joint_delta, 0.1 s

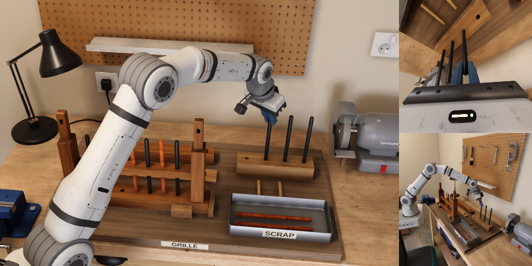R joints 26 36 76 0 43 0, 702 -315 234, 38 -18 -91, 44 90 0, 12. Torso joints 546. Camera -455 -477 1001, 77 26 -58, 32 -95 1

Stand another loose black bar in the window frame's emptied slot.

R500497495500507500489
